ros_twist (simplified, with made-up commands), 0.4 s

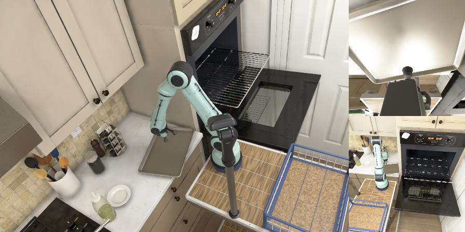R 636 -20 1023, 0 0 -100, 26 -97 0, 40. Camera -208 779 2213, 51 -56 -66, -83 -52 -20

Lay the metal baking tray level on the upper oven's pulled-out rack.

twist: {linear: {x: 0.000, y: 0.000, z: -0.015}, angular: {x: 0.00, y: 0.00, z: 0.00}}
gripper: {position: 0.040}
